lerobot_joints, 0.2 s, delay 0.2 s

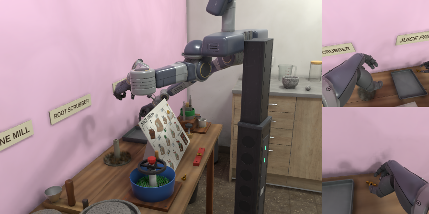R joints 22 64 -109 41 70 -14 61, 687 -124 48, 10 46 -88, 98 -22 0, 18, tips 15 23 124, 15 70 126, 6 43 74, -10 40 66, -21 39 60. L joints 75 89 -92 120 56 -53 91, 493 223 324, 21 -45 -86, -91 -42 0, 47, tips 15 -16 125, 24 -78 125, 6 -78 126, -10 -40 66, -21 -39 60. Torso joints 684. Base. Camera -513 1294 725, 56 -77 -30, -81 -58 -4
{"right_j1.pos": 22.4, "right_j2.pos": 64.4, "right_j3.pos": -109.5, "right_j4.pos": 41.4, "right_j5.pos": 70.2, "right_j6.pos": -14.0, "right_j7.pos": 60.7, "right_grip.pos": 19, "right_thumb_x.pos": 15.1, "right_thumb_y.pos": 23.4, "right_thumb_z.pos": 124.2, "right_index_x.pos": 15.1, "right_index_y.pos": 70.0, "right_index_z.pos": 125.6, "right_middle_x.pos": 6.2, "right_middle_y.pos": 43.4, "right_middle_z.pos": 74.1, "right_ring_x.pos": -9.9, "right_ring_y.pos": 40.0, "right_ring_z.pos": 66.0, "right_little_x.pos": -21.3, "right_little_y.pos": 39.2, "right_little_z.pos": 59.6, "left_j1.pos": 75.1, "left_j2.pos": 89.3, "left_j3.pos": -91.6, "left_j4.pos": 119.8, "left_j5.pos": 56.4, "left_j6.pos": -53.1, "left_j7.pos": 91.1, "left_grip.pos": 49, "left_thumb_x.pos": 14.8, "left_thumb_y.pos": -15.5, "left_thumb_z.pos": 124.7, "left_index_x.pos": 24.0, "left_index_y.pos": -77.9, "left_index_z.pos": 125.3, "left_middle_x.pos": 5.9, "left_middle_y.pos": -77.8, "left_middle_z.pos": 125.6, "left_ring_x.pos": -9.7, "left_ring_y.pos": -40.4, "left_ring_z.pos": 66.2, "left_little_x.pos": -21.0, "left_little_y.pos": -39.0, "left_little_z.pos": 59.8, "t1.pos": 684.1, "forward.pos": 0.0, "left.pos": 0.0, "turn_left.pos": 0.0}

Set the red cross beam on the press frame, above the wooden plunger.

{"right_j1.pos": 18.6, "right_j2.pos": 60.5, "right_j3.pos": -107.9, "right_j4.pos": 34.4, "right_j5.pos": 76.9, "right_j6.pos": -11.2, "right_j7.pos": 52.4, "right_grip.pos": 19, "right_thumb_x.pos": 15.3, "right_thumb_y.pos": 23.5, "right_thumb_z.pos": 124.2, "right_index_x.pos": 14.9, "right_index_y.pos": 70.1, "right_index_z.pos": 125.7, "right_middle_x.pos": 6.1, "right_middle_y.pos": 43.4, "right_middle_z.pos": 74.2, "right_ring_x.pos": -9.9, "right_ring_y.pos": 40.1, "right_ring_z.pos": 65.2, "right_little_x.pos": -20.5, "right_little_y.pos": 39.2, "right_little_z.pos": 59.7, "left_j1.pos": 75.2, "left_j2.pos": 89.3, "left_j3.pos": -91.6, "left_j4.pos": 119.8, "left_j5.pos": 56.3, "left_j6.pos": -53.1, "left_j7.pos": 91.1, "left_grip.pos": 49, "left_thumb_x.pos": 14.9, "left_thumb_y.pos": -15.6, "left_thumb_z.pos": 124.7, "left_index_x.pos": 24.2, "left_index_y.pos": -77.8, "left_index_z.pos": 125.2, "left_middle_x.pos": 5.9, "left_middle_y.pos": -78.0, "left_middle_z.pos": 125.7, "left_ring_x.pos": -9.8, "left_ring_y.pos": -40.5, "left_ring_z.pos": 66.2, "left_little_x.pos": -20.7, "left_little_y.pos": -38.9, "left_little_z.pos": 59.8, "t1.pos": 684.1, "forward.pos": 0.1, "left.pos": 0.0, "turn_left.pos": 0.0}
